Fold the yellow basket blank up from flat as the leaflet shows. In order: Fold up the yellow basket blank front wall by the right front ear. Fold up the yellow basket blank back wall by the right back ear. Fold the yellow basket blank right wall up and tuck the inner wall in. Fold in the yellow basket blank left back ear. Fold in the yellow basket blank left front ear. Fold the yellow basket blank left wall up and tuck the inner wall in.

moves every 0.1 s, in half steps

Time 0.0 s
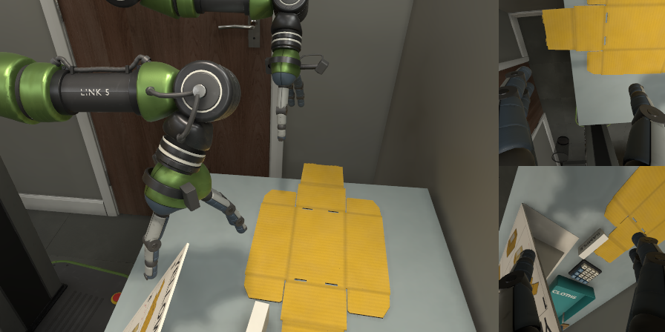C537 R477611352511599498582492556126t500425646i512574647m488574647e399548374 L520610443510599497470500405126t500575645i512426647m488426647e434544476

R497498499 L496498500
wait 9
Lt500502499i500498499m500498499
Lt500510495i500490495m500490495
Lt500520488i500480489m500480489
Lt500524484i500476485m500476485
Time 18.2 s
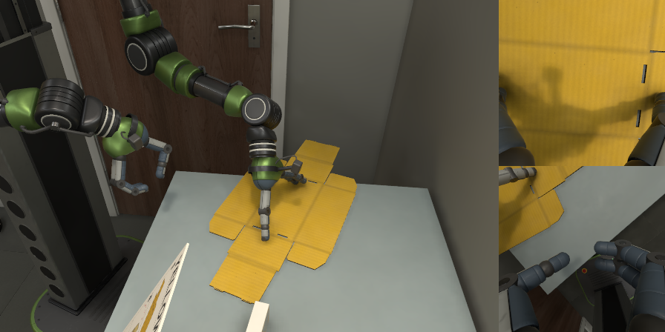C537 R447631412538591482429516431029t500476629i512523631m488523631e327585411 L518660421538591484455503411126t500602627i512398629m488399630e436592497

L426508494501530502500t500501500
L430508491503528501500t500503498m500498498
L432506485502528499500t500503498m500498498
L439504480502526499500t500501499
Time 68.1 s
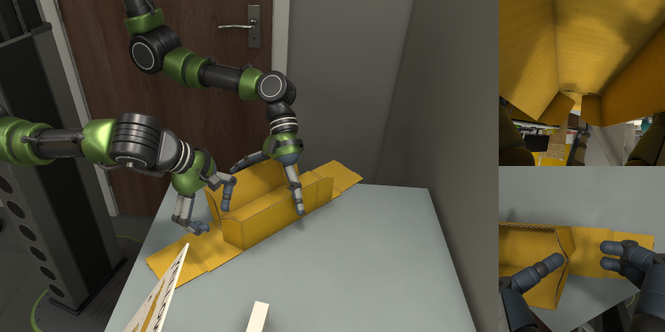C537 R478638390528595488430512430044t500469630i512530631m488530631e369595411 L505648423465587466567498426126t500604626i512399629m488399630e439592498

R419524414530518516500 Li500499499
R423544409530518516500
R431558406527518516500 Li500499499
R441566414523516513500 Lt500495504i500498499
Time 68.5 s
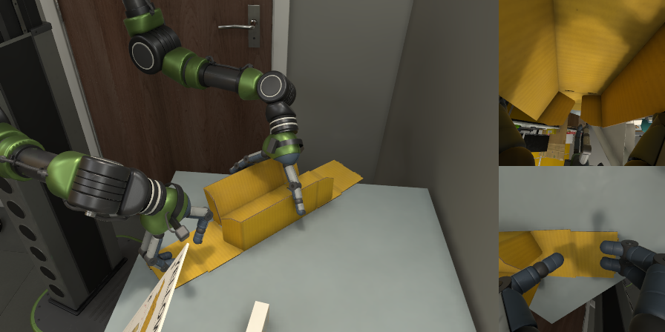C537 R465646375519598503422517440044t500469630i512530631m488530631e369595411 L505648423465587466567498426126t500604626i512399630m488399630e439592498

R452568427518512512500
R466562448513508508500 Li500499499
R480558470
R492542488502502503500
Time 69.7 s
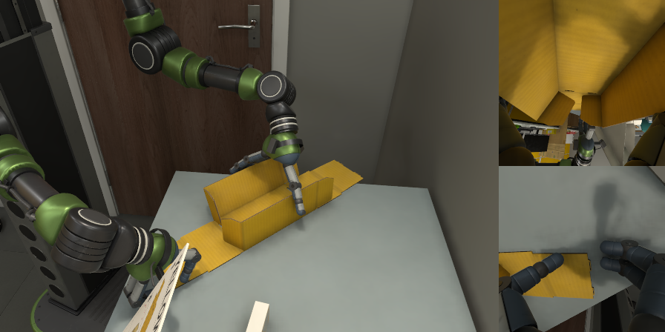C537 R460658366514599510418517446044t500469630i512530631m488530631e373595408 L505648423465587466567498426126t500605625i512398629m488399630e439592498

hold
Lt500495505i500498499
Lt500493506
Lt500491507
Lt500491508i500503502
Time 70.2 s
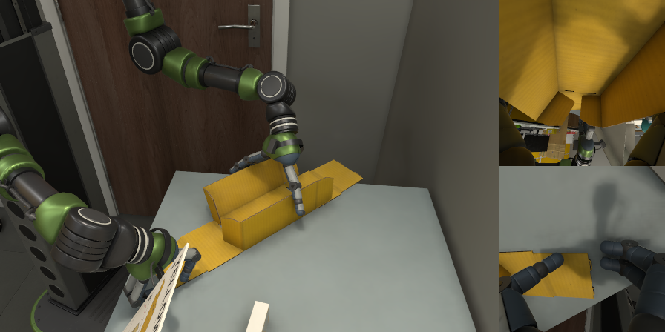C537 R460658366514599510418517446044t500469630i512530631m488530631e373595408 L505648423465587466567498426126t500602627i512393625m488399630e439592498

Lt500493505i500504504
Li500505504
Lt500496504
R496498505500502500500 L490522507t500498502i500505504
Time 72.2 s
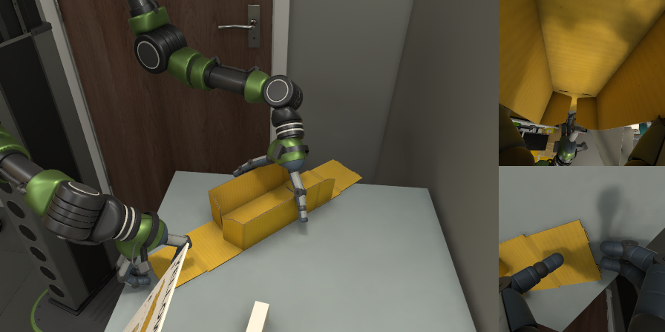C537 R454657376516598506408517464044t500469630i512530631m488530631e361594418 L507649420462587469567503426126t500600629i512399629m488399630e443590495

Lt500501499i500500501
R500504500 L492518503t500502498i500500501
R500508500 Lt500503498i500501501
R502512499 Lt500504497i500505504
R502514499 Lt500504497i500506505
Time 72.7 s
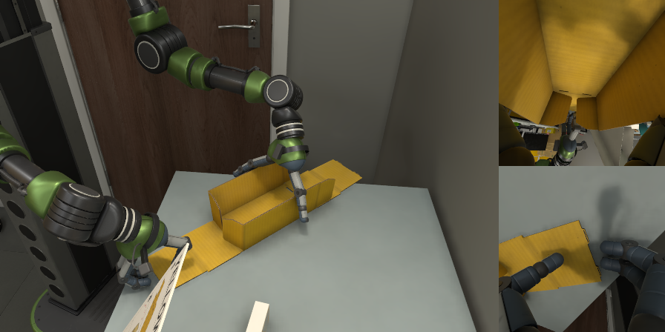C537 R454659376516599506408517464044t500469630i512530631m488530631e361594418 L507649420462587469567503426126t500602627i512396627m488399630e443590494

R502514499 Li500504504
R500514500 Li500503502
R501510502
R501498502 L500500500500500500500t500499501
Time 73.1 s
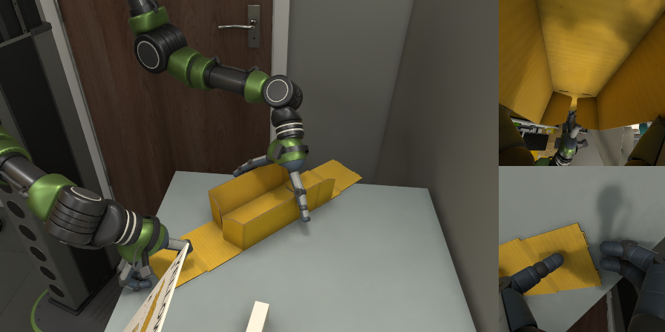C537 R454660376516599506408517464043t500469630i512529630m488529630e361594417 L507649420462587469567502426126t500605625i512399630m488399630e443590494

R501498502i500501501 Lt500498501
Ri500501501m500501501 Lt500498502
Li500499500
Li500499499
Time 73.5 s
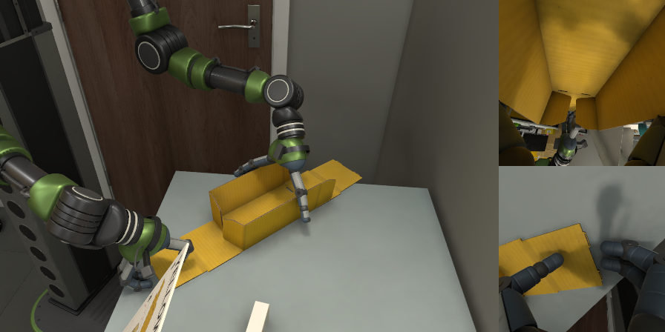C537 R454660376516599506408517464044t500469630i512530631m488530630e361594417 L508649419463588469568503426126t500603626i512400630m488399630e443590494

Li500499499
R499500503 Lt500499501
R503500505i500501500 Li500498499
R507500507 Lt500498501
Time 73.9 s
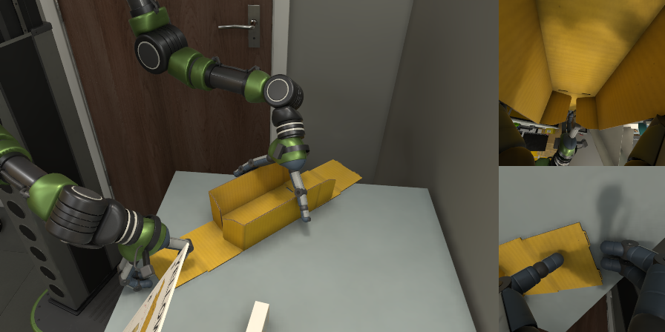C537 R454660376516599506408517464044t500469630i512530631m488530631e361594417 L508649419463587469568503426126t500604626i512399629m488399630e443590494

R510502508 Li500498499
R511502509
R511502509 Li500502502
R511502509 Lt500502498i500503503
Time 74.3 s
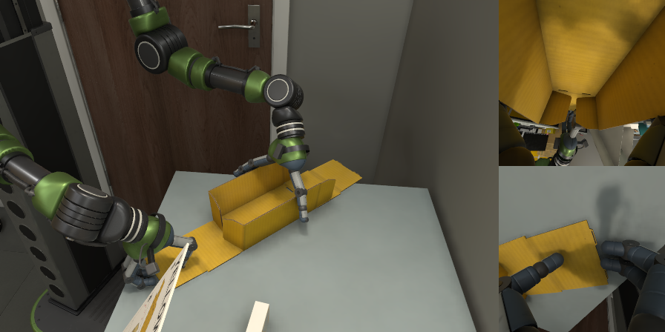C537 R456660377516599506408517464044t500469630i512531630m488530631e361594417 L508649419463587469567503426126t500600629i512395626m488399630e443590494

R511502509 Lt500503497i500504503
R497500499 L498500501500500500500t500504497i500505504
Ri500499500m500497501 Lt500505496
Rm500496501 L498500501
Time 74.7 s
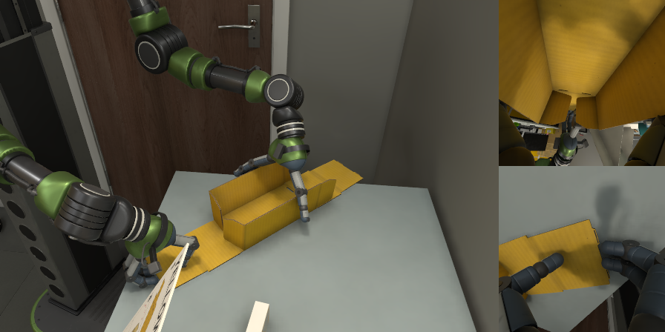C537 R456660377516599506408517464044t500469630i512530630m488531631e361594416 L508649419463587469567503426126t500603627i512398629m488399630e443590494

Lt500502498
hold
Rm500499500
R501500502m500499500
R502492503499500496500
R504482507501500490500
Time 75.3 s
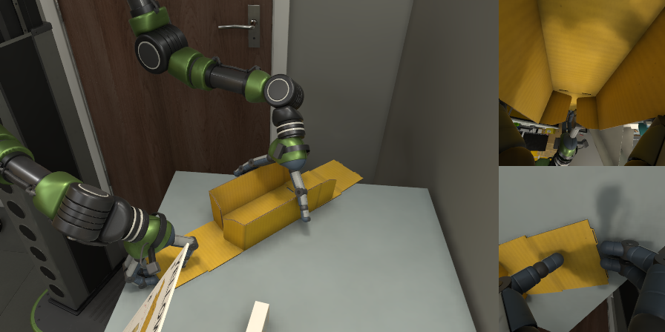C537 R456660377516599506408517464044t500469630i512530630m488530631e361594417 L508649419463587469567503426126t500603627i512399629m488399630e443590494

R503470508500498486500 Li500500501
R503464508502496482500m500498499
R503454508501494476500m500497499 Li500501501
R504450509501492468500m500496498
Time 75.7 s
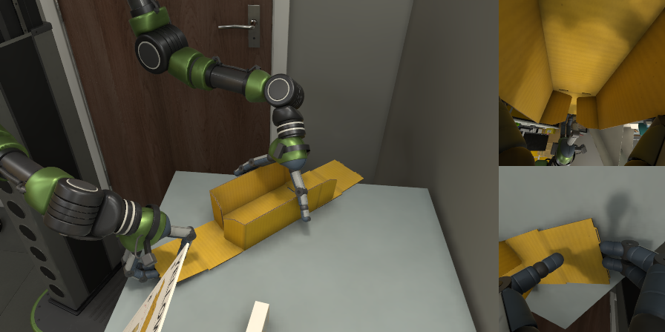C537 R457654378526596507411526462045t500469630i512530630m488533632e359594419 L508649420462587469567503426126t500603627i512396627m488399630e444590494

R507444514501490461500m500495498 Li500504503
R510444515501488458500m500494498 Li500503502
R512446518501488458500
R514452517502490460500m500494499
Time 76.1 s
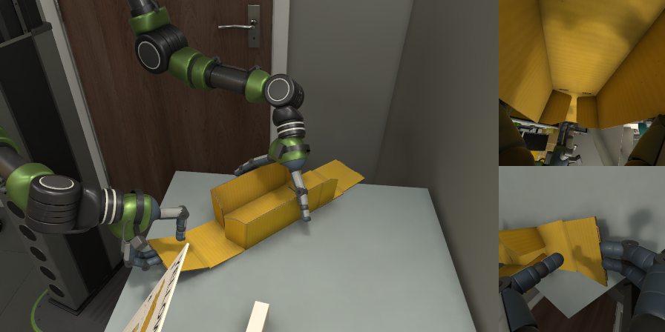C537 R459645381546588510422545457044t500469630i512530630m488531630e355593424 L508649419463587469567503426126t500603627i512399629m488399630e444590494

R514466517503492469500
R514482517502494477500m500498500
R515506523497494485500m500502501
R521526532495496489500m500503501 Li500499500
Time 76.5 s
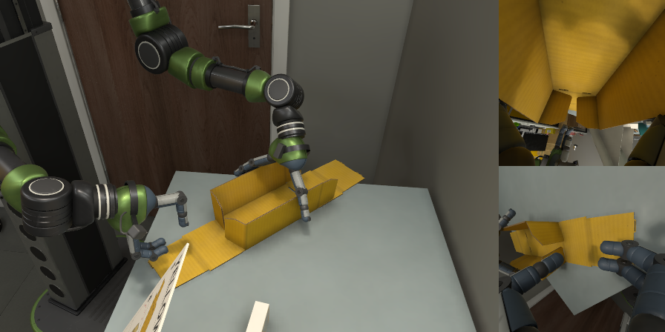C537 R462640383558581513431557455042t500469630i512530630m488527630e354592425 L508649419463587469567503426126t500603627i512399630m488399630e443590494

R531532540496496493500
R539522541 Li500500499
R544492538497498499500 Li500502501
R542464535
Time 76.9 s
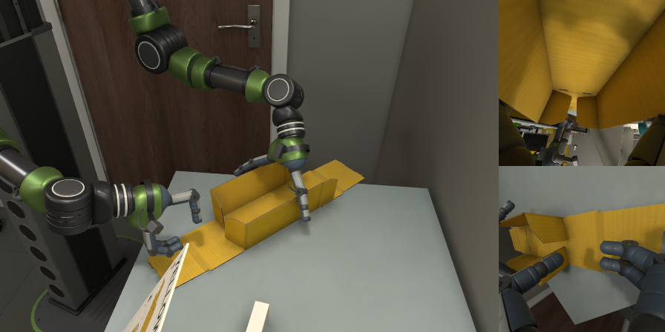C537 R468644390560579512434558452043t500469630i512530630m488530631e353593422 L508649419463588469567503426126t500603627i512399630m488399630e443590494

R543442532497500502500
R542434535496500505500
R549434537 Li500498499
R554440541498500504500 Li500497498
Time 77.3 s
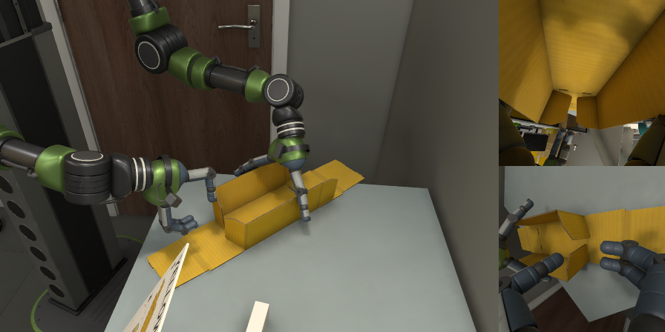C537 R476634396558581510433555450043t500469630i512530630m488530631e354593418 L508649419463588469568503426126t500603627i512399629m488399630e443590494

R561450546496500505500
R564462549494500506500
R567478551493500507500
R567496551492500510500 Li500502501
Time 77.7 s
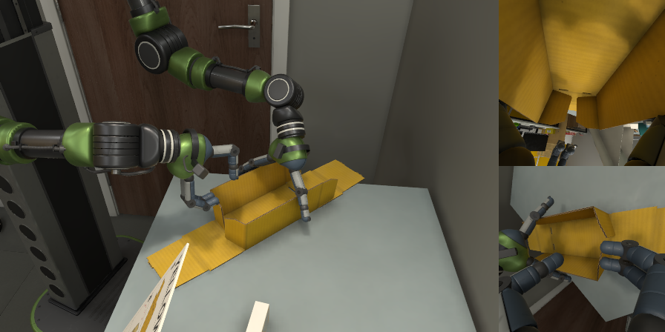C537 R487628404555583508431551449044t500469630i512530630m488530631e360594413 L508649419463588469567503426126t500603627i512396627m488399630e443590494

R565516551490500514500
R557530546486500519500
R542540535484500520500
R526538521486500519500
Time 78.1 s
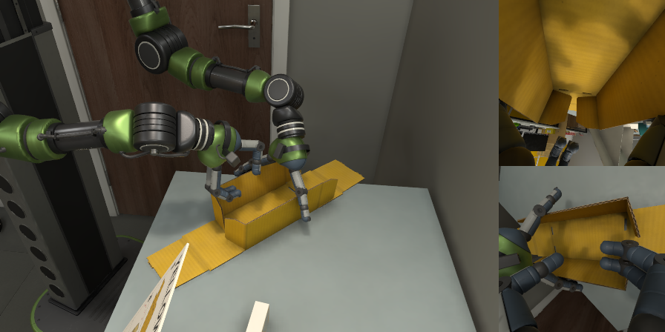C537 R497632411547588501426540446044t500469630i512530630m488530631e372595410 L508649419463588469568503426126t500603627i512400630m488399630e443590494

R502520503492500510500 Li500497498
R482496488500500500500 Lt500501499
R457470471508500490500 Li500497498
R438454457512500482500
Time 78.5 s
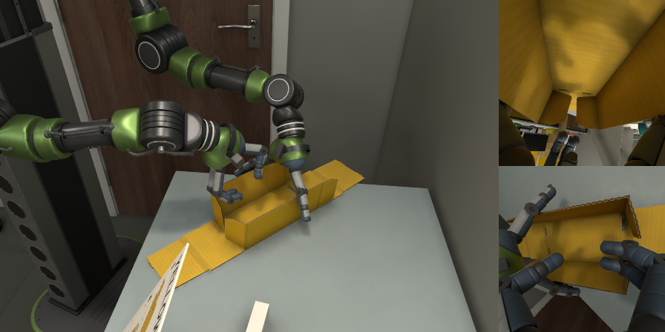C537 R496633410544590500425537445044t500469630i512530630m488530631e372595410 L508649419463588469568503426126t500603627i512396627m488399630e443590494

R415454441511502476500
R402464431510504472500 Li500502502
R391478421507506471500
R388490418504508473500 Li500503503
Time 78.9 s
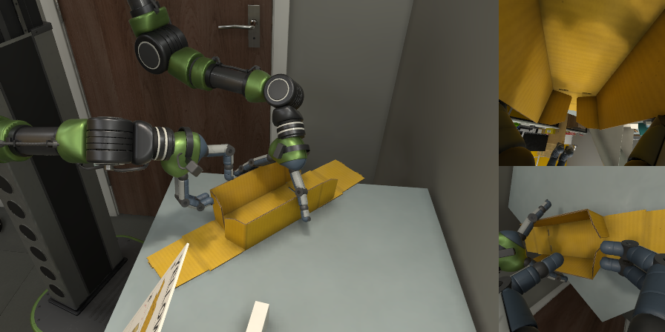C537 R481626399557582505431551449044t500469630i512530630m488530631e355593416 L508649419463587469567503426126t500603627i512395626m488399630e443590494

R391500418500510478500 Li500504503
R398510421495510484500
R417526432493508490500 Li500504503
R445528453
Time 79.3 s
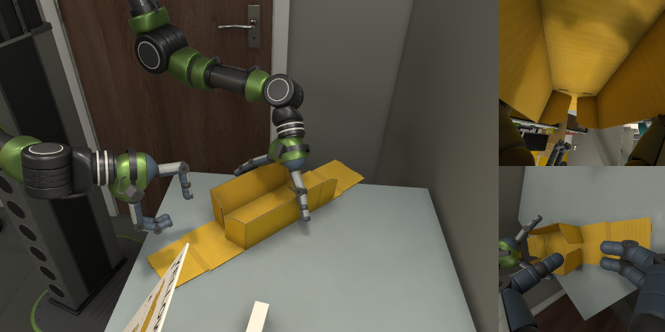C537 R463627386566575501434558452044t500469630i512530630m488530631e346590428 L508649420463587469567503426126t500603627i512399629m488399630e443590494

R472522475
hold
hold
Li500501500
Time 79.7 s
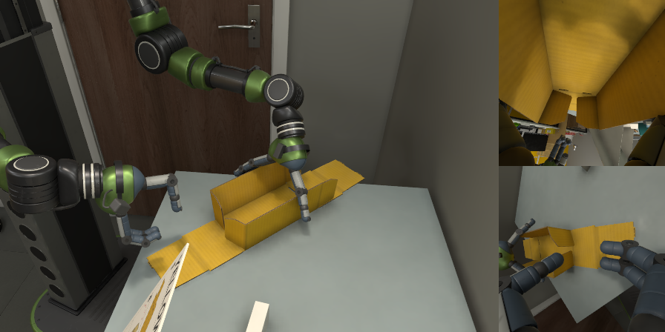C537 R460630383566575499434558452044t500469630i512530630m488530631e347590431 L508649419463588469568503426126t500603627i512401630m488399630e443590494

Li500500499
Li500499499
Li500496498
Li500495497
R497498499 Li500498498
hold
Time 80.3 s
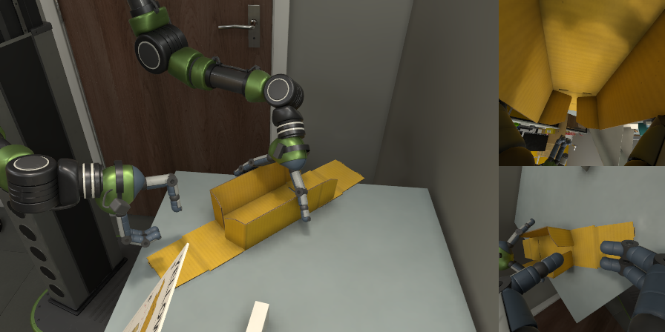C537 R460630382566575499434558452044t500469630i512530630m488530631e347590431 L508649419463588469567503426126t500603627i512397628m488399630e443590494

Li500502501
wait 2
L497504499
L497510499i500497498
L497514499
L498516501i500497498
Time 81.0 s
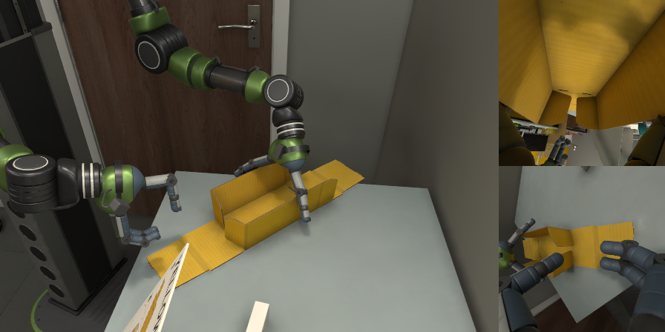C537 R460630382566575499434558452044t500469630i512530630m488530631e347590431 L508649419463588469568503426126t500603627i512396627m488399630e444590494

hold
Li500501501
R500500500 L496514501i500503502
hold
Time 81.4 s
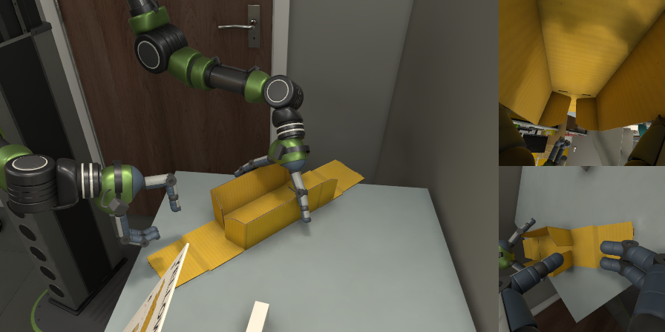C537 R460630382566575499434558452044t500469630i512530630m488530631e347590431 L508649419463588470568503426126t500603627i512395626m488399630e444590494

Li500503502
hold
R500500500
R499508498502500506500 L496516501i500499499
R497516495502502513500 L496518501i500498499
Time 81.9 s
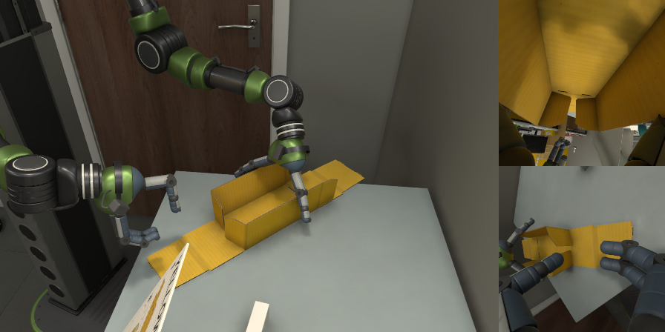C537 R459631382565576499433557452044t500469630i512530630m488530631e347590431 L508649419464588470568503426126t500603627i512399630m488399630e444590494

R493530490505504523500 Li500498498
R491540487507506532500 Li500498499
R492550484508506538500
R492556484509506542500
